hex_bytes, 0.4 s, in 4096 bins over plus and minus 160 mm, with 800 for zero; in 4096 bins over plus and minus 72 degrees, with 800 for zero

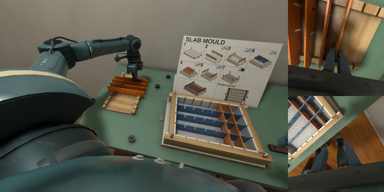R 344 275 103, 0 100 -1, 77 0 -64, 41. L -51 440 561, 0 100 0, 22 0 98, 8. Base. Head 40 46. Camera 485, 0 72 70, 100 0 0

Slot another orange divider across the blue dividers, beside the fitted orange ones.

800800800800800800A1B800800800800800800FFF800800800800800
